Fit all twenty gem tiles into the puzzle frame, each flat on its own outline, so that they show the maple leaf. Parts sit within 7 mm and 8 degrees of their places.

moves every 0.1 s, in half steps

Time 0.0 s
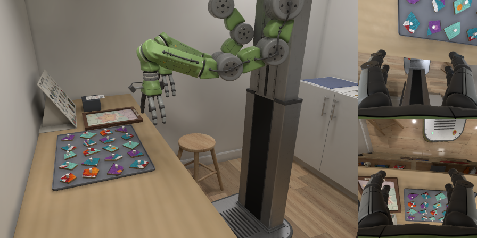C522 R481601602500600500544500410126t518426647i518574647m482574647r482426647e554564606 L474601511500600500456500590126t518574647i518426647m482426647r482574647e549553515

R502498499 L502498499
R496498500 L511498489500498500500
R487498499 L524498475500494500500
R480498499 L533500454500488500500
R480498497e480494499 L537500431500482500500
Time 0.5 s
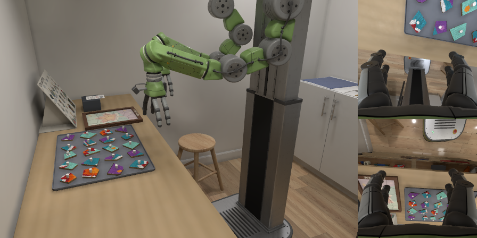C522 R478601602500600500544500410126t518426647i518574647m482574647r482426647e551564606 L478601504500600500451500587126t518574647i518426647m482426647r482574647e553554513

R480498497 L540498413500478500500
R480498497 L548500399500474500500
R480500497 L553500392500470500500
R478498498 L558498388500468500500
R480498499 L563498390497468499500
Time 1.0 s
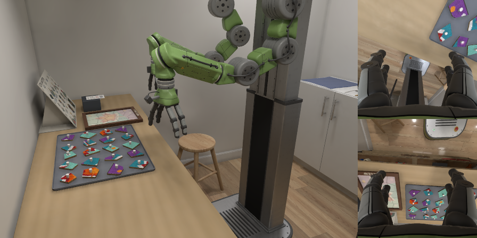C522 R472601601500600500544500410126t518426647i518574647m482574647r482426647e545563605 L491601477499600501430499571126t518574647i518426647m482426647r482574647e561556504

R478498500 L569500394497468499500
R485498500 L575500398499468498500
R494498500 L581498402499468498500
L588498408499468498500
L592498413498468501500
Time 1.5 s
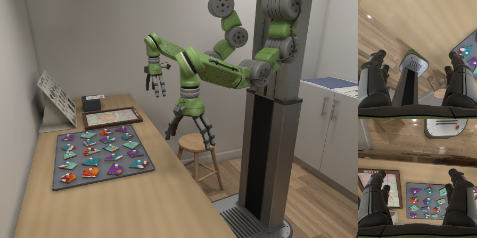C522 R469601601500600500544500410126t518426647i518574647m482574647r482426647e542563605 L512601451500600501412499548126t518574647i518426647m482426647r482574647e570556498

L597500420498466501500
L602500426499466498500
L607500433499466498500
L612498440499466498500
L615498449499466498500
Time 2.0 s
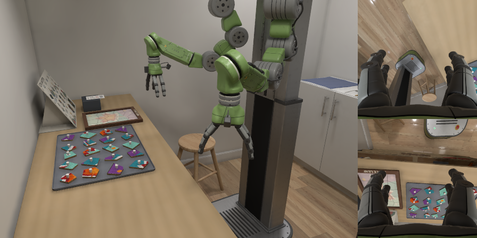C522 R469601601500600500544500410126t518426647i518574647m482574647r482426647e542563605 L536601434499600501402499522126t518574647i518426647m482426647r482574647e580557495

L617498459499466498500
L610498473499468498500
L597500484499472498500
L579500498499478498500
L560500510499484498500
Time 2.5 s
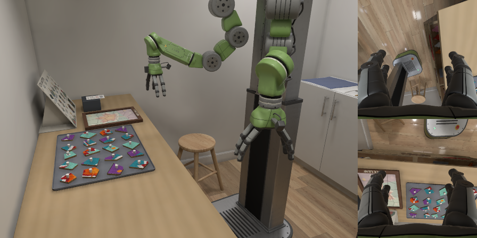C522 R469601601500600500544500410126t518426647i518574647m482574647r482426647e542563605 L564601427499600500400499494126t518574647i518426647m482426647r482574647e589558497

L538498513499490498500
hold
L503498503
hold
hold
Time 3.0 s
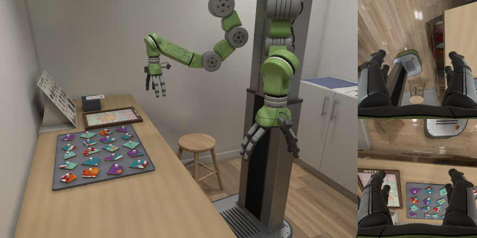C522 R469601601500600500544500410126t518426647i518574647m482574647r482426647e542563605 L567601429500600500400500491126t518574647i518426647m482426647r482574647e590558500

hold
hold
R503498503 L503498503
L503498503
hold
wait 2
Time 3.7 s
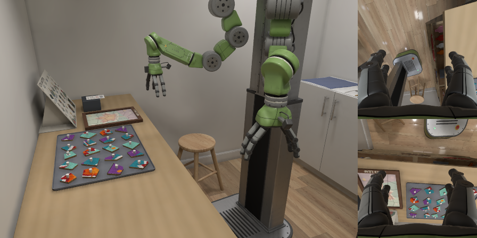C522 R469601601500600500544500410126t518426647i518574647m482574647r482426647e542563605 L568601429500600500400500491126t518574647i518426647m482426647r482574647e590558500

R501500504501498502500
R500502506503496501500
R500504511507490501500
R497506514510484504500
R497508519515480505500
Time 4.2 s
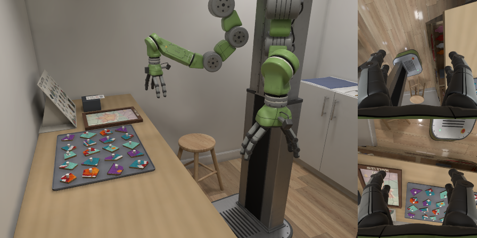C522 R469602603498600504550505414126t518426647i518574647m482574647r482426647e543564605 L568601429500600500400500491126t518574647i518426647m482426647r482574647e590558500

R492510523517476506500
R489510526522470506500
R485508528525464509500
R482506529530458510500
R476504531532454509500
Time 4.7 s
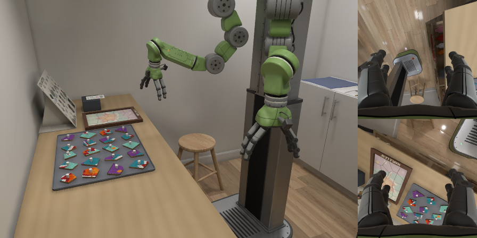C522 R465604610488597523572525435126t518426647i518574647m482574647r482426647e545566605 L567601429500600500400500491126t518574647i518426647m482426647r482574647e590558500

R471500529536450509500
R466494527541446510500
R460488523545442510500
R451478518548440511500
R446468511551438514500
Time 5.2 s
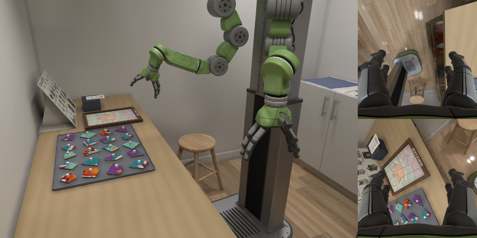C522 R452600617460579546588547497126t518426647i518574647m482574647r482426647e549569605 L568601429500600500400500491126t518574647i518426647m482426647r482574647e590558500

R439456505558436515500
R434442497562436516500
R429426485568438518500
R427410474572440523500
R427396463577442525500
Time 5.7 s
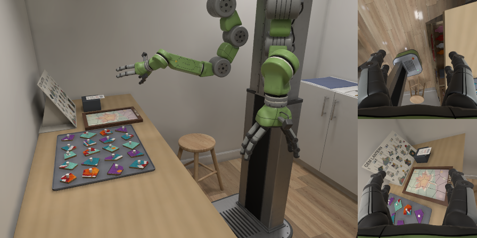C522 R432581614423539550563537568126t518426647i518574647m482574647r482426647e553571606 L568601429500600500400500491126t518574647i518426647m482426647r482574647e590558500

R430384449582444527500
R436380431587446529500
R445380412590448531500
R457388394592450530500
R471404380596452528500
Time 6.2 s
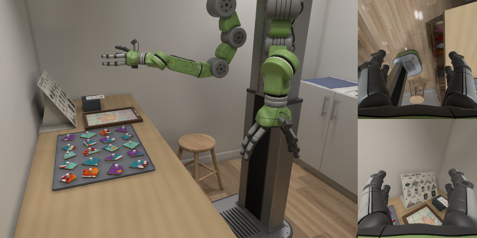C522 R417550590402488518520476595126t518426647i518574647m482574647r482426647e550571605 L568601429500600500400500491126t518574647i518426647m482426647r482574647e590558500

R485428366597452528500
R496454357599452525500
R508480354600454524500
R518510359601454522500
R525540369603454519500e483482494
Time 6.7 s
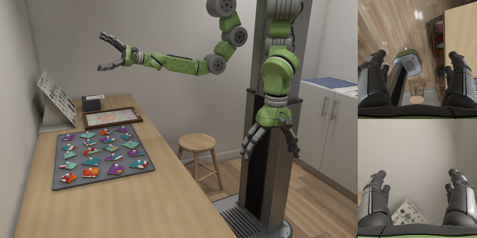C522 R418544551411478460502410544126t518426647i518574647m482574647r482426647e546566603 L568601429500600500400500491126t518574647i518426647m482426647r482574647e590558500

R532560386599456516500e480498493
R532580409596458513500
R532582431591458513500
R530582456587460512500
R526572479582462510500
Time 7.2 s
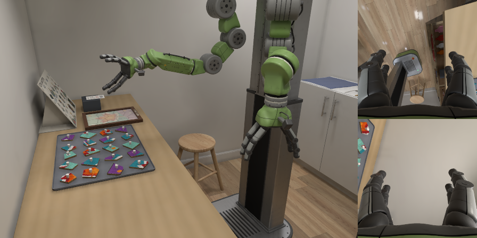C522 R426565530433517428513407465126t518426647i518574647m482574647r482426647e541566602 L568601429500600500400500491126t518574647i518426647m482426647r482574647e590559500

R522562500575466509500e468492491
R516548517568468507500e467496492 Le499500498
R513536532563470507500e467496492 Le500498500
R508524542559474506500
R505516550554476506500
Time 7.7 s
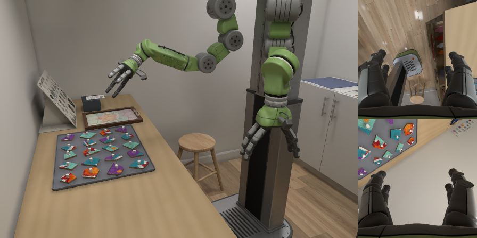C522 R430577537449555433534442426126t518426647i518574647m482574647r482426647e534564600 L568601429500600500400500491126t518574647i518426647m482426647r482574647e590559500

R503510555549478504500
R500502558546480503500
R501498560543484504500
R499494561540486503500
R500494558536488503500
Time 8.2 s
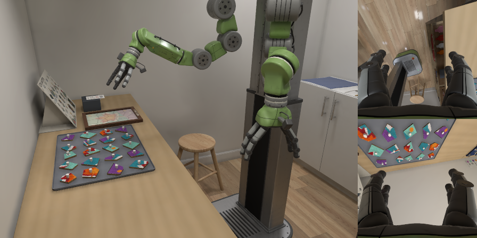C522 R430578553456576452548475416126t518426647i518574647m482574647r482426647e528559600 L568601429500600500400500491126t518574647i518426647m482426647r482574647e590559500

R499492556533490502500
R499492552530490501500
R500490548526492500500
R500490543522494500500
R502492536517496500500
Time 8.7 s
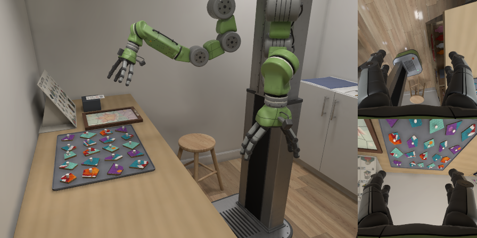C522 R429576566458585467555495417126t518426647i518574647m482574647r482426647e525556600 L568601429500600500400500491126t518574647i518426647m482426647r482574647e590559500

R502492527513496499500
R501496519509498501500
R500496511506500500500
hold
Re479540496
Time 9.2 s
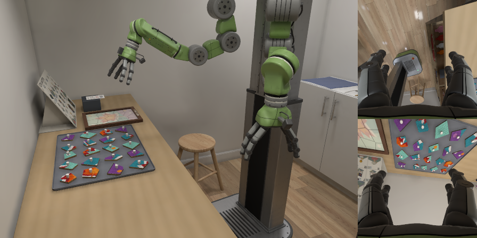C522 R429575569459587472556500417126t518426647i518574647m482574647r482426647e523554600 L568601429500600500400500491126t518574647i518426647m482426647r482574647e590559500

hold
hold
B502497504
B507486516
R501500504 L501498502 B516472532
B523460546
